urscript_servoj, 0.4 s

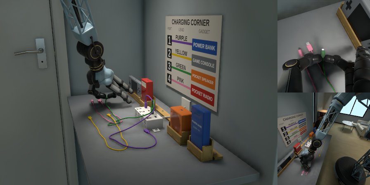R joints -46 66 16 89 1 -1 50, 481 731 33, 10 49 -87, 99 -6 8, 5, tips 0 -17 158, 30 109 170, 0 11 160, -30 105 171. Torso joints 633. Camera 773 -483 393, -11 96 -27, 99 11 -2
servoj([-0.7955, 1.1559, 0.2744, 1.5485, 0.0189, -0.0111, 0.8743])
rq_move(246)
set_thumb([0.000, -0.017, 0.158])
set_index([0.030, 0.109, 0.170])
set_middle([0.000, 0.011, 0.160])
set_ring([-0.030, 0.105, 0.171])
set_torso([0.633])

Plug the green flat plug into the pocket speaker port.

servoj([-0.7909, 1.1325, 0.2789, 1.5708, -0.0260, -0.0247, 0.8280])
rq_move(255)
set_thumb([0.000, -0.007, 0.152])
set_index([0.030, 0.102, 0.174])
set_middle([0.000, -0.003, 0.152])
set_ring([-0.030, 0.097, 0.175])
